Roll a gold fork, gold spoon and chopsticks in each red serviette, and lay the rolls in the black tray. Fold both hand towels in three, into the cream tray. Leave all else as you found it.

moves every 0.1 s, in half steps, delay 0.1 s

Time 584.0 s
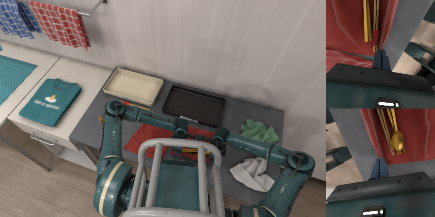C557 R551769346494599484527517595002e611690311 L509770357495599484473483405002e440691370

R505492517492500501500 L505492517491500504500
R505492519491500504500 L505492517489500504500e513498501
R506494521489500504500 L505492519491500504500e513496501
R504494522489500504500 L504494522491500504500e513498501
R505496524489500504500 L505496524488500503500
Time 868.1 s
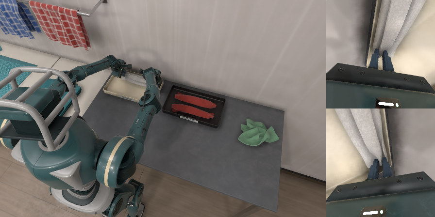C557 R478775481515588544529453584012e476701387 L421776501513592537470540413012e371702423

R501476502502500499500 L501478502e487472510
R500468500 L499468503502500499500e486470508
R502470499 L501466502504500499500e484472508
R500476500 L500474500
R500488500
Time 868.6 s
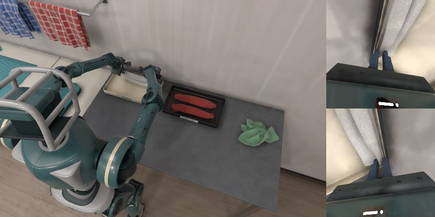C557 R479769482516588545529452583012e480696386 L422770501515590541470544415012e366696426

L500496500
hold
R500500500502500499500
hold
R500500500
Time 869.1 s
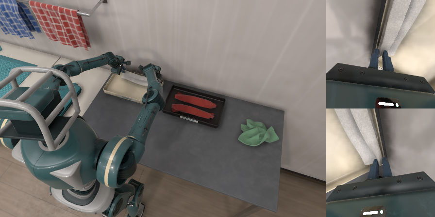C557 R478767482516588546529452583012e481695386 L422768501515590541471544415012e365694426

hold
hold
R501498502500500500506 L501498502502500499506
R501496504502500499513 L501494504502500499513
R501494504504500499500 L501492504504500499500
R501492504504500499505 L501492504504500499504
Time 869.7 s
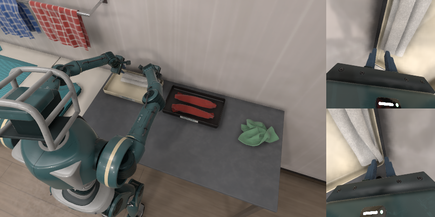C557 R479767482516587547529450582025e481695386 L422768502515589542471545416025e365694426

R501490504 L501490504
R499490503502500499500 L501488504502500499500
R497484499 L500484500
R498478494498500501500 L496478495498500501500
R499472492496500501500 L496472491
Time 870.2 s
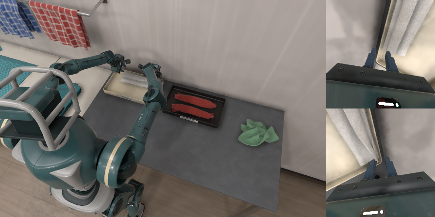C557 R479762482517586548528449581028e483691386 L422763502516589544471546416028e363691427

R496470489494500502500 L497472486496500501500
R496472489494500502500 L496474489
R496478491494500502500 L496478491496500501500
R499488496 L498486494
R499498498
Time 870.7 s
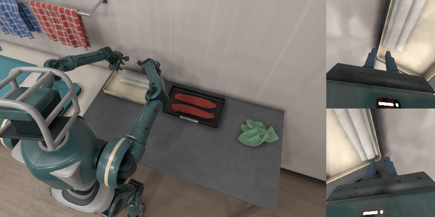C557 R478756480515588544529453583028e485687385 L421757500515590541470544415028e360686427

hold
hold
R495508498496500501497 L506508493496500501497
R489516494493500503493 L510516487493500503493
R483520494491500504500 L514522482491500504500
R482522492489500504496 L515524479489500504496
